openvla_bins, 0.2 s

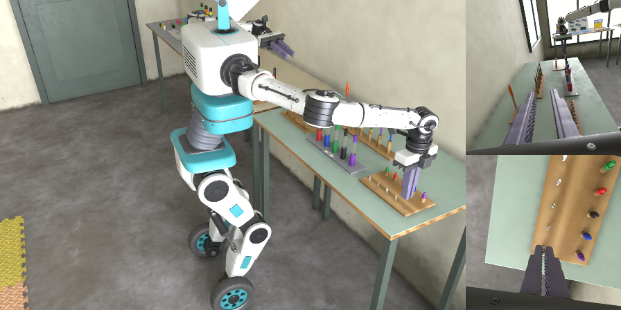R 540 121 1302, 5 84 54, 87 -30 39, 5. L 253 -454 1894, 52 63 -58, -85 31 -42, 26. Base. Camera 890, -4 -84 -54

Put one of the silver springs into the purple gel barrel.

121 89 119 128 128 128 12 128 128 128 128 128 128 51 128 128 128
